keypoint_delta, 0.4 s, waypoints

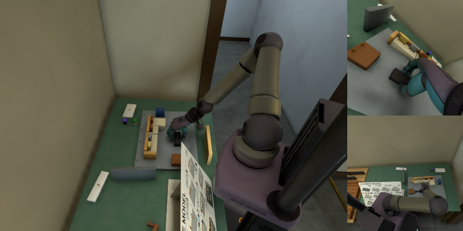R 54 848 746, -1 100 0, -100 -1 -2, 28, tips 15 25 124, 24 68 125, 6 68 125, -10 43 56, -22 42 51. Base. Camera 889, 3 68 73, 100 -4 0

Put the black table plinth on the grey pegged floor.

R500503500486501499516501499t502523493i499489497m500489496r500500500l500500500 B500500500
